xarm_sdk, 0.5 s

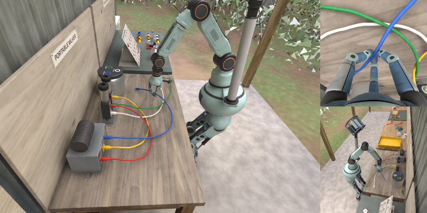R 394 170 886, 0 0 -100, 48 88 0, 0, tips 0 -8 147, 5 5 148, -6 5 147. Base. Camera 215 1187 1607, 10 -77 -63, -98 -20 8
arm.set_servo_cartesian([394.0, 169.9, 886.2, 179.9, 0.0, 151.6])
arm.set_gripper_position(0)
arm.move_thumb(0.0, -8.1, 147.0)
arm.move_index(4.8, 5.1, 147.9)
arm.move_middle(-6.0, 5.2, 146.8)
base.move(0.0, 0.0, 0.0)

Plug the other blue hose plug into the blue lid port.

arm.set_servo_cartesian([425.4, 124.9, 852.2, 180.1, -0.3, 142.3])
arm.set_gripper_position(46)
arm.move_thumb(0.0, 7.1, 139.3)
arm.move_index(-13.9, -8.1, 134.3)
arm.move_middle(10.5, -5.5, 135.3)
